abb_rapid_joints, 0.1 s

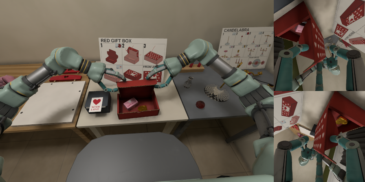R joints 65 44 -55 95 -93 87 18, 511 -106 179, -5 79 -61, -100 -1 6, 67, tips 0 -41 147, 37 20 147, -35 21 147. L joints 66 43 -59 103 -96 74 37, 503 60 178, 4 -79 -61, 99 9 -6, 66, tips 0 41 147, 37 -20 147, -35 -20 147. Torso joints 289. Base. Camera 104 -5 561, 65 -4 -76, -6 -100 0
T_ROB_R: MoveAbsJ [64.6,43.8,-54.5,94.6,-93.0,87.1,18.1], vmax, fine, tool0;
T_ROB_R: g_MoveTo 66.8;
T_ROB_R: Set_thumb [0.0,-41.4,146.8];
T_ROB_R: Set_index [36.5,20.2,146.7];
T_ROB_R: Set_middle [-35.5,20.7,146.6];
T_ROB_L: MoveAbsJ [66.1,42.8,-59.5,103.4,-95.8,74.0,37.0], vmax, fine, tool0;
T_ROB_L: g_MoveTo 66.4;
T_ROB_L: Set_thumb [0.0,40.5,146.9];
T_ROB_L: Set_index [37.2,-20.1,146.8];
T_ROB_L: Set_middle [-35.3,-20.4,146.8];
Set_torso [289.1];
Set_base [0.0,0.0,0.0];

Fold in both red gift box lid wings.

T_ROB_R: MoveAbsJ [64.5,43.8,-54.5,94.6,-93.0,87.0,18.2], vmax, fine, tool0;
T_ROB_R: g_MoveTo 66.4;
T_ROB_R: Set_thumb [0.0,-41.4,146.9];
T_ROB_R: Set_index [35.4,20.8,146.8];
T_ROB_R: Set_middle [-35.7,21.0,146.7];
T_ROB_L: MoveAbsJ [65.9,42.8,-59.4,103.6,-95.9,73.7,37.2], vmax, fine, tool0;
T_ROB_L: g_MoveTo 64.5;
T_ROB_L: Set_thumb [0.0,40.4,146.9];
T_ROB_L: Set_index [33.2,-21.1,146.8];
T_ROB_L: Set_middle [-35.9,-21.0,146.9];
